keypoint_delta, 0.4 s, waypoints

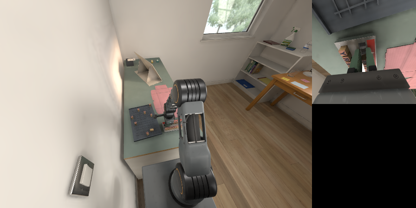R 93 710 472, 0 100 0, -21 0 98, 14. Base. Head -11 46. Camera 746, 0 72 70, 100 0 0

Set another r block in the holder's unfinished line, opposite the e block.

R500500500503500485497500514 B500500500 E500500
